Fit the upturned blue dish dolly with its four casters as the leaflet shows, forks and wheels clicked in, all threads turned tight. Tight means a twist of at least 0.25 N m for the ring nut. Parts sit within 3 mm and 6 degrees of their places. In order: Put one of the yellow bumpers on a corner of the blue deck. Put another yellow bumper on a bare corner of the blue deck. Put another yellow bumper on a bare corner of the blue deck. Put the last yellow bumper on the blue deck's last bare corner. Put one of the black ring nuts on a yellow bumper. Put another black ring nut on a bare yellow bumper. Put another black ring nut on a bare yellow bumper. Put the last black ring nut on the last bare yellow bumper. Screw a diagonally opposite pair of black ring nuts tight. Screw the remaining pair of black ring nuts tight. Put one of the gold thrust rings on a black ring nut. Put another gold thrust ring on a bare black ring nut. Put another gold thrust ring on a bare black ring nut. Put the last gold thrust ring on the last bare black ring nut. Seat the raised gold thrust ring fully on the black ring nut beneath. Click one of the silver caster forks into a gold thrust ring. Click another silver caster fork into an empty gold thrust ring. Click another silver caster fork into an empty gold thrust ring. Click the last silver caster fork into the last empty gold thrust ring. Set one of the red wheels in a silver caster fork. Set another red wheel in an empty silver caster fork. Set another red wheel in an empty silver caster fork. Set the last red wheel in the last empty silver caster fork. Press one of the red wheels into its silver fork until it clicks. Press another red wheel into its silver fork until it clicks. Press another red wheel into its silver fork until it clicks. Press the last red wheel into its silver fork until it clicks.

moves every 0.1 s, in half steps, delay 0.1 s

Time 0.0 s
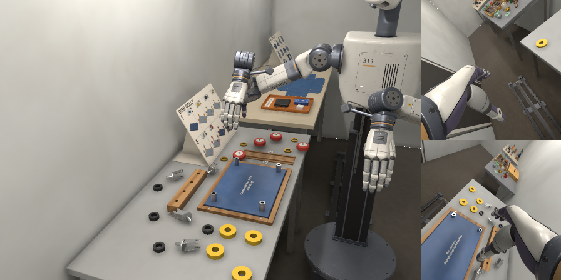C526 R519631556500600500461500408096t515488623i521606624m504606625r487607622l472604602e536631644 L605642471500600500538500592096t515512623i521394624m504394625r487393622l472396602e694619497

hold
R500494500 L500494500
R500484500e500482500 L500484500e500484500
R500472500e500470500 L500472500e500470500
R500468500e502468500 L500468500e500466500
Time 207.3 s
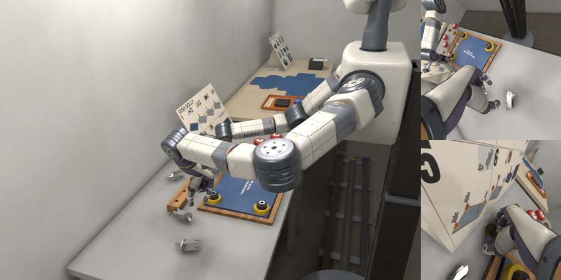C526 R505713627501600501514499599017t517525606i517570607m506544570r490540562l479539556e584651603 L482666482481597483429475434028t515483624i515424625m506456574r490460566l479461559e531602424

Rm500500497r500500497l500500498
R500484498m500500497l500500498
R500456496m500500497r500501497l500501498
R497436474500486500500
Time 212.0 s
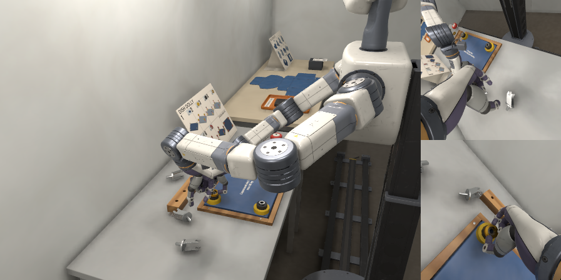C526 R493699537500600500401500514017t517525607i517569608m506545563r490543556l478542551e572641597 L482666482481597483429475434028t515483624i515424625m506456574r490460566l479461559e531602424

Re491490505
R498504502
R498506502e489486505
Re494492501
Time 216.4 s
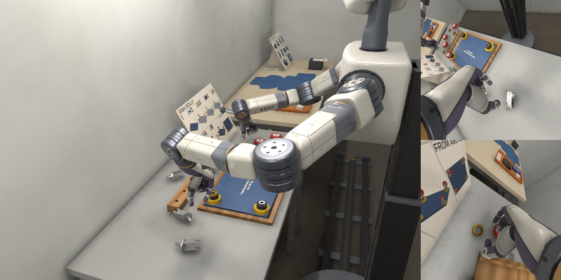C526 R535700661500600500551500586028t516517606i516577607m506543574r490540566l479539559e604638643 L482666482481597483429475434028t515483624i515424625m506456574r490460566l479461559e531602424

hold
hold
hold
R487520505
R477540510
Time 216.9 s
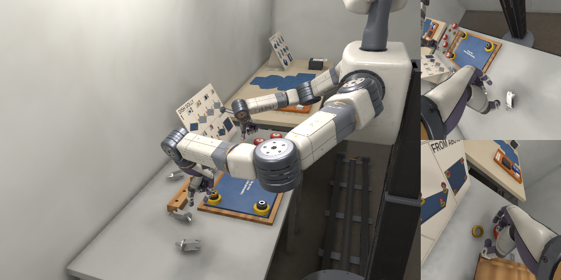C526 R535700662500600500551500586028t516517606i516577607m506543574r490540566l479539559e604638643 L482666482481597483429475434028t515483624i515424625m506456574r490460566l479461559e531602424

R477554510
R485550506
R494540503
R500530502
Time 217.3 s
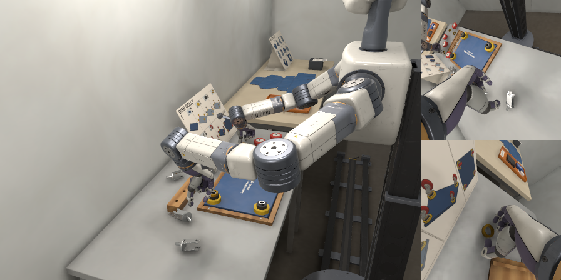C526 R531711663500600500551500586028t516517606i516577607m506543574r490540566l479539559e598640638 L482666482482597483429475434028t515483624i515424625m506456574r490460566l479461559e531602424

R500518500
hold
hold
hold
Rt501512500i501489501
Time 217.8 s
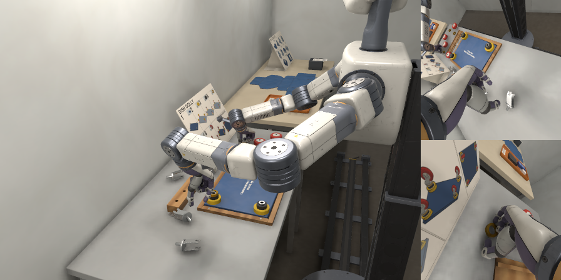C526 R531713663500600500551500586028t516517606i516577607m506543574r490540566l479539559e598641637 L482666482481597483429475434028t515483624i515424625m506456574r490460566l479461559e531602424

hold
Rt501509500i501492500
Rt500498499i500501499m500500499
Rt500501498i501498498m500500497r500500497l500501498
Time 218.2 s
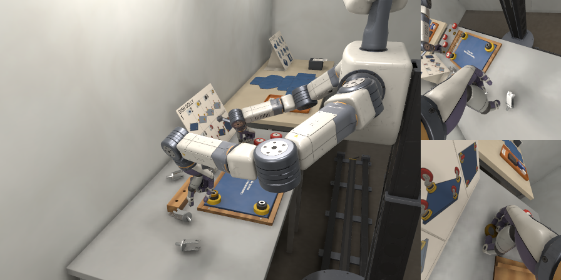C526 R531713663500600500551500586017t517525607i517570608m506543574r490540566l479539559e598641637 L482666482481597483429475434028t515483624i515424625m506456574r490460566l479461559e531602424

Rt500503498i501496497l501500497
Rm500500497r500500497
Rt501507498i501493498m500500497r500500497l501501497
Rm500500497r500500497l501500497
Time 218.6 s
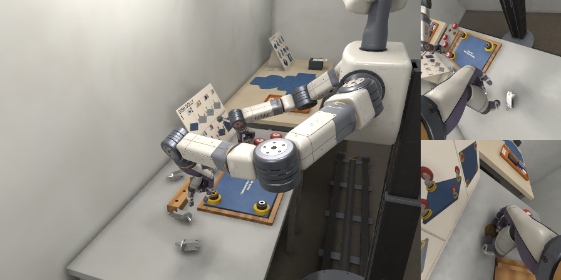C526 R531713663500600500551500586017t517525606i517569606m506543570r490540562l479539556e598641637 L482666482481597483429475434028t515483624i515424625m506456574r490460566l479461559e531602424

Ri501494499m500500497
Rm500500497r500501497l500500498
R500494500m500500497l500500498
R501468494500498500500m500500497r500501497
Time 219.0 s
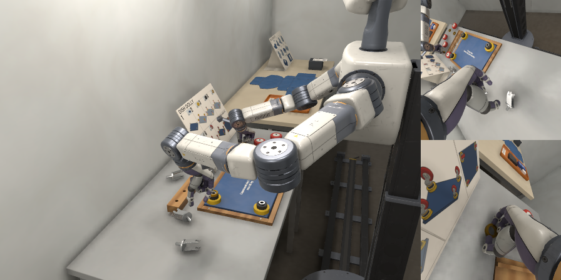C526 R531713663500600500551500586016t517525606i518569607m506543567r490541559l479539554e598641637 L482666482481597483429475434028t515483624i515424625m506456574r490460566l479461559e531602424

R498440482500492500500m500500497l500501498
R494434441500476500500e520488524
R489448398500458500500m500501498r500501499e517496514
R485466370500448498500e510504503
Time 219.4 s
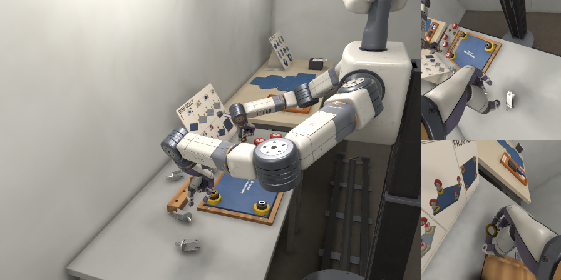C526 R530702654500600500538500593016t517525606i518569607m506544563r490541557l479540551e602639641 L482666482481597483429475434028t515483624i515424625m506456574r490460566l479461559e531602424

R484472366500444498500l500501499e501508494
R486474366500444498500m500501500r499501499e493508489
R485472370498446500500e488506485
R487474378498450500500e482506482
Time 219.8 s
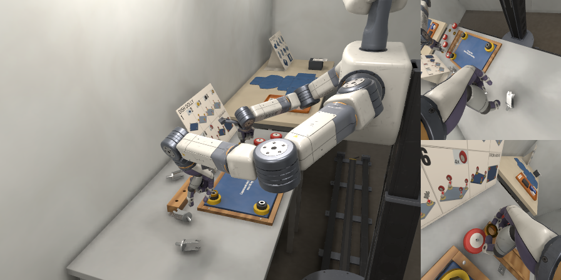C526 R527697631500600501506499600017t517525606i518569607m506545563r490542556l478541551e601640640 L482666482482597483429475434028t515483624i515424625m506456574r490460566l479461559e531603424

R487478392498456500500e478504482
R491484415500464500500
R492488439500474500500
R495492467
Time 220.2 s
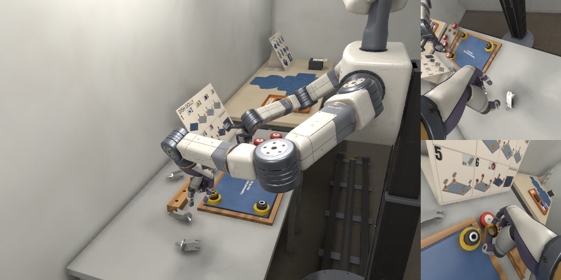C526 R525693611500600501477499597017t517525606i518569607m506545563r490543556l478541551e597641636 L482666482482597483429475434028t515483624i515424625m506456574r490460566l479461559e531603424

hold
hold
hold
hold
hold
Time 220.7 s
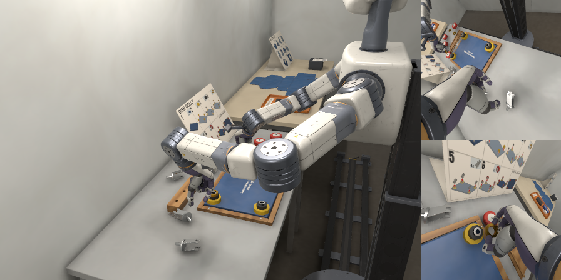C526 R525693609500600500475500597017t517525606i518569607m506545563r490543556l478541551e596641635 L482666482481597483429475434028t515483624i515424625m506456574r490460566l479461559e531603424

hold
R487512489
R474524479
R468528475
R476522481
R487512491
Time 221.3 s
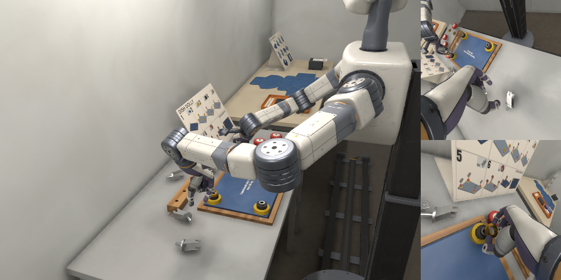C526 R521696606500600500475500597017t517525606i518569607m506545563r490543556l478541551e593643631 L482666482481597483429475434028t515483624i515424625m506456574r490460566l479461559e531603424

hold
hold
hold
hold
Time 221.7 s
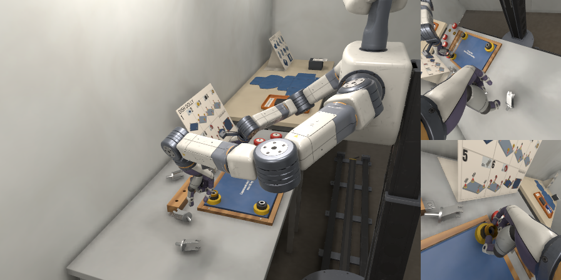C526 R519698605500600500475500597017t517525606i518569607m506545563r490543556l478541551e592643630 L482666482481597483429475434028t515483624i515424625m506456574r490460566l479461559e531603424

R500502498
R500506498
R500510500500498500500
R500510500
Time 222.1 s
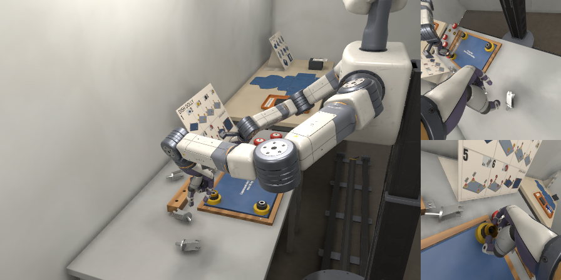C526 R519698605500600500475500597017t517525606i518569607m506545563r490543556l478541551e592643629 L482666482481597483429475434028t515483624i515424625m506456574r490460566l479461559e531603424

R500508500
R500506500
hold
R500500500
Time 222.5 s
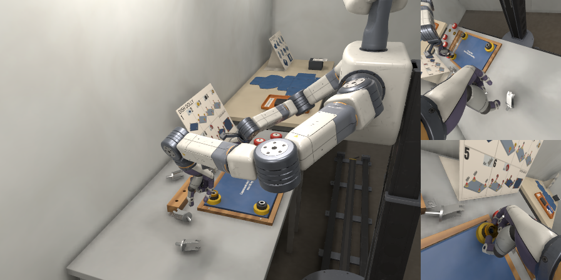C526 R519699605500600501475500597017t517525606i518569607m506545563r490543556l478541551e592644629 L482666482481597483429475434028t515483624i515424625m506456574r490460566l479461559e531603424

hold
hold
hold
hold
hold
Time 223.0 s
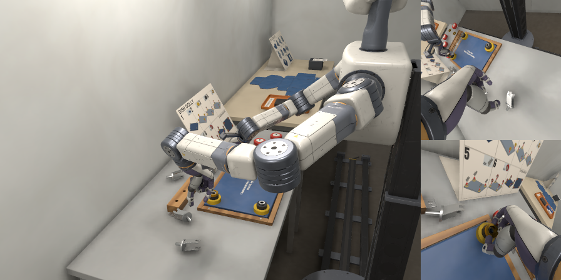C526 R519699605500600500475500597017t517525606i518569607m506545563r490543556l478541551e592644629 L482666482481597483429475434028t515483624i515424625m506456574r490460566l479461559e531603424

hold
R500504500
R500506500
hold
hold
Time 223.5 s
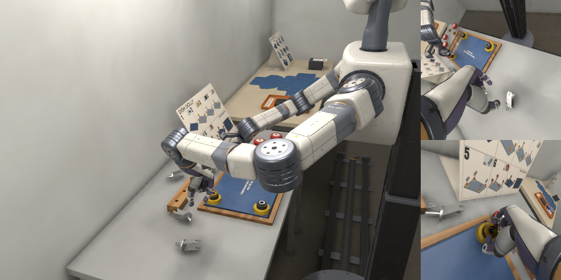C526 R519699605500600501475500597017t517525606i518569607m506545563r490543556l478541551e592644629 L482666482481597483429475434028t515483624i515424625m506456574r490460566l479461559e531603424

hold
R500506500
R500508500498502500500
hold
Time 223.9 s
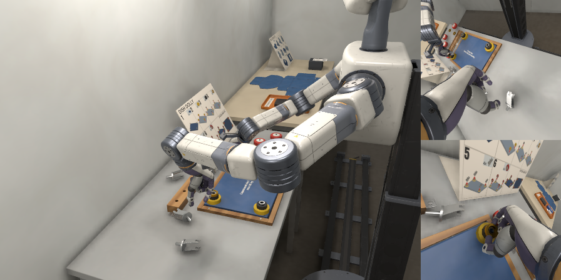C526 R519700605500600501475499597017t518525606i518569607m506545563r490543556l478541551e592644629 L482666482481597483429475434028t515483624i515424625m506456574r490460566l479461559e531603424

hold
hold
R500500500500500500500
hold
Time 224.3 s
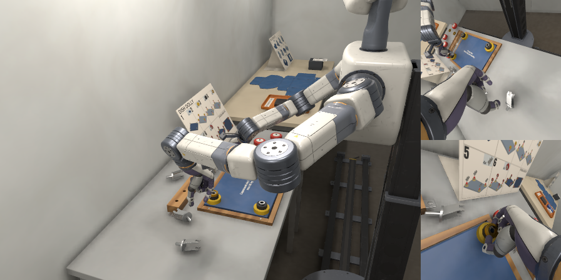C526 R519700605500600500475500597017t518525606i518569606m506545563r490543556l478541551e592644629 L482666482481597483429475434028t515483624i515424625m506456574r490460566l479461559e531603424

hold
hold
R500500500
hold
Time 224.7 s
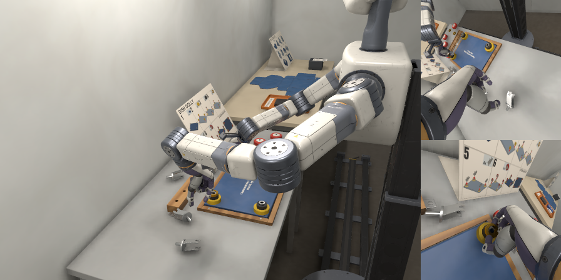C526 R519700605500600500475500597017t518525606i518569607m506545563r490543556l478541551e592644629 L482666482481597483429475434028t515483624i515424625m506456574r490460566l479461559e531603424

hold
hold
Rt500505499i500495499
Rt500502500i500498500
Rt500499500i500501500
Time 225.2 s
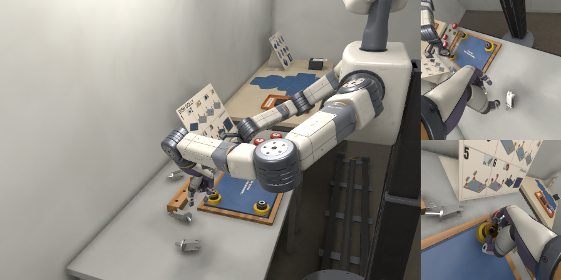C526 R519699605500600500475500597017t517525606i517569607m506545563r490543556l478541551e592644629 L482666482481597483429475434028t515483624i515424625m506456574r490460566l479461559e531603424

Rt500497500i500503500
Rt500495500i500505500
hold
Rt499497500m500499503r500499502l500499501
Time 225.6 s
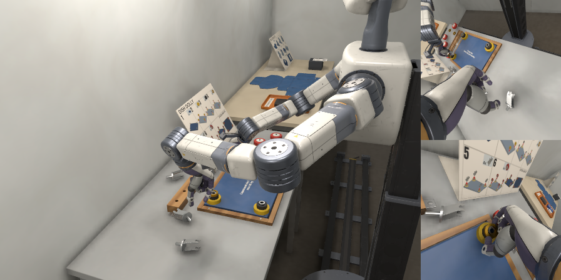C526 R519700605500600500475500597023t517521606i517573607m506545563r490543556l478541551e592644629 L482666482481597483429475434028t515483624i515424625m506456574r490460566l479461559e531603424

Ri499501500m500499507r501497503l500499503
Rm500498507r500498506l501498506
Rm500499507r500499504l500500504
Rm500500505r500500503l501499503
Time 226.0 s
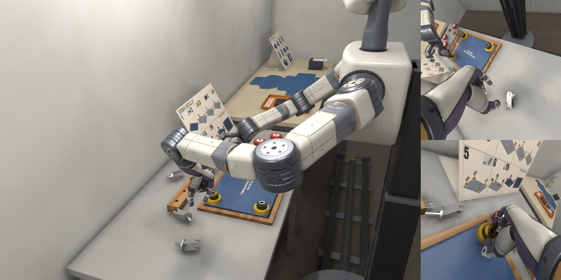C526 R519700605500600500475500597024t517519606i516574607m506543570r490540560l478540555e592644629 L482666482481597483429475434028t515483624i515424625m506456574r490460566l479461559e531603424

Rr500501504l500500502
hold
Rm500500501l500500502
Rr500500502e505510492
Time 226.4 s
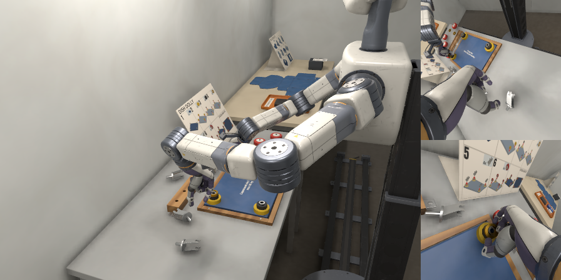C526 R519700605500600500475500597025t516519606i516574607m506544574r490541564l478540557e592644629 L482666482481597483429475434028t515483624i515424625m506456574r490460566l479461559e531603424

Rl501500502e519530476
Rr500499501e528550459
R500500500e533556449
Re532554441
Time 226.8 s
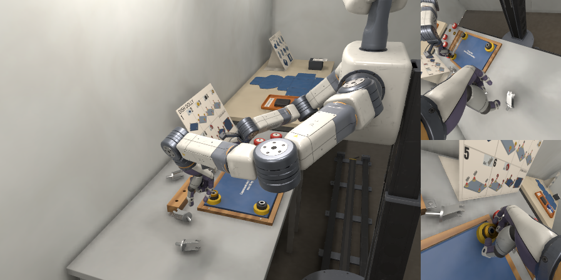C526 R519700605500600500475500597025t516519606i516574607m506543574r490540566l479539559e595649625 L482666482481597483429475434028t515483624i515424625m506456574r490460566l479461559e531602424

Re531550437
Re531546431
Re528542426
Re526538424
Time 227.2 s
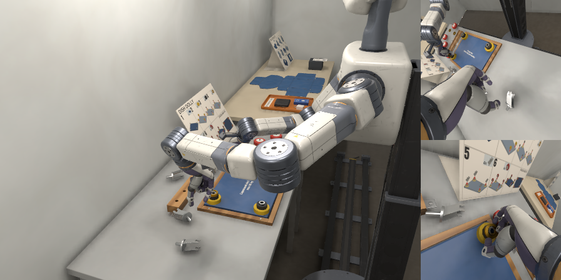C526 R519699605500600500475500597025t516519606i516574607m506543574r490540566l479539559e603660610 L482666482481597483429475434028t515483624i515424625m506456574r490460566l479461559e531602424

Re522532422
Re514520443
R500500500
hold
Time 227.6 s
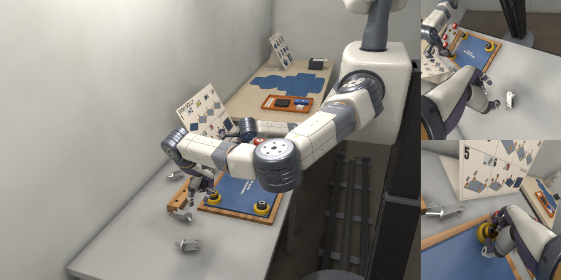C526 R519699605500600500475500597025t516519606i516574607m506543574r490540566l479539559e605665600 L482666482481597484429475434028t515483624i515424625m506456574r490460566l479461559e531602424

hold
hold
R502498502i500502500
R515482508500498500500t500498500
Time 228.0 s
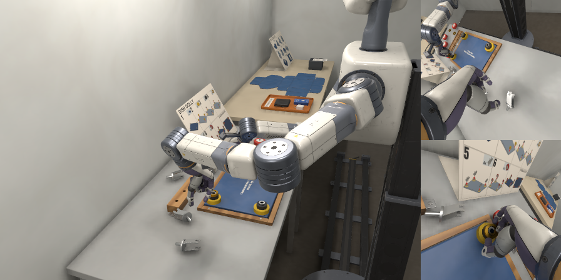C526 R519700605500600500475500597025t516519606i516574607m506543574r490540566l479539559e606665599 L482666482481597483429475434028t515483624i515424625m506456574r490460566l479461559e531602424

R534466520500496500500
R566460539500490500500
R593466556500486500500
R610474566500482500500
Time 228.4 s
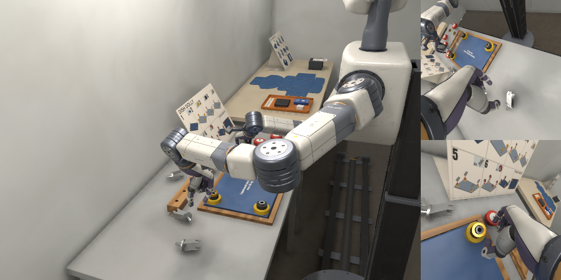C526 R530693611500600500470500595027t517518606i516576607m506543574r490540566l479539559e616666606 L482666482482597484429475434028t515483624i515424625m506456574r490460566l479461559e531603424

R614480568500482500500
R614490568500480500500e631482574
R614498568500480498500e637468573
R614510566500482498500e642454569
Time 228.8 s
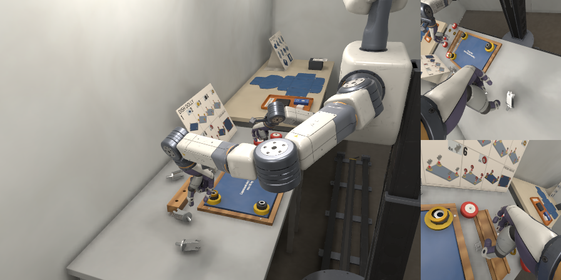C526 R552690624500600500458500591027t517517606i516576607m506543574r490540566l479539559e641664620 L482666482482597484429475434028t515483624i515424625m506456574r490460566l479461559e531603424

R612518566500482500500
R610528566500482500500
R608532566500482500500
R596536558500484500500
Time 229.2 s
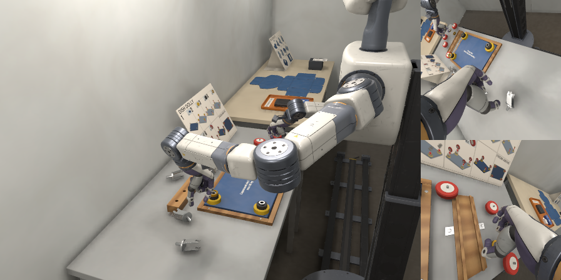C526 R570694635500600500448500586027t517517606i516576607m506543574r490540566l479539559e662655628 L482666482481597484429475434028t515483624i515424625m506456574r490460566l479461559e531603424

R583534549500486500500
R565528537500490500500
R545520527500494500500
R526512517
